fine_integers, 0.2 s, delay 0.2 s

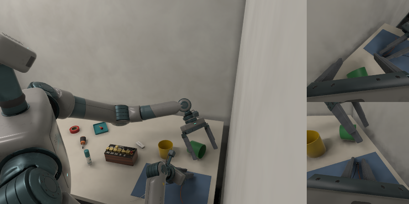R 622 74 799, 71 29 -64, 38 -92 0, 30. L 743 119 852, 12 -66 -74, -98 -19 1, 126. Base. Camera 232 -633 1679, 28 82 -50, 93 -35 -6
62157,7375,79890,-26547,-5276,-12392,2960,74272,11923,85250,19786,-16334,7522,12609,0,0,0

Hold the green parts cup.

62196,7427,79666,-26577,-5288,-12363,3003,74186,14225,85722,22417,-17333,4452,12609,1,-1,0
